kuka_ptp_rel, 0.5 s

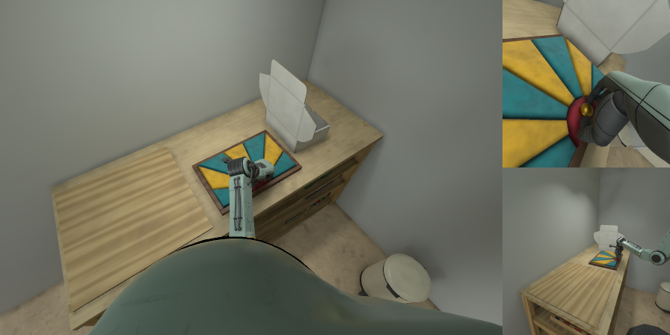R joints 12 10 94 -28 -79 49, 594 -195 38, 0 0 -100, 47 -88 0, 15, tips 18 32 129, 23 80 131, 8 54 76, -13 52 68. Torso joints 763. Base. Camera 101 -20 872, 56 -15 -82, -27 -96 0

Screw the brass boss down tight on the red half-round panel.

PTP_REL {A1 4.70, A2 -5.82, A3 11.28, A4 11.59, A5 7.80, A6 -21.62}
GRIP(35.4)
SET_thumb({thumb_x -1.9, thumb_y -15.5, thumb_z 9.2})
SET_index({index_x -2.9, index_y 16.2, index_z 6.3})
SET_middle({middle_x 0.0, middle_y -0.5, middle_z 8.5})
SET_ring({ring_x 0.0, ring_y -1.7, ring_z 7.2})
